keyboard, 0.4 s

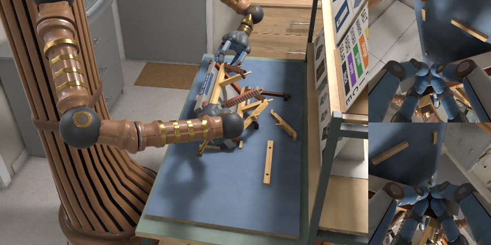R 30 905 1170, -22 56 80, -17 -83 54, 11, tips 0 -16 179, 16 0 179, 1 15 179, -15 -1 179. L 112 905 1536, -53 57 -63, 39 82 42, 11, tips 0 16 179, 16 0 179, 0 -15 178, -15 0 179. Base. Camera 1052, -3 61 79, 100 5 0

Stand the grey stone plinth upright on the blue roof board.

R> a12 f8 w3 k1 l5 z7 middle -1 0 0 L> a12 f8 w2 k1 l6 z11 middle 0 -1 0
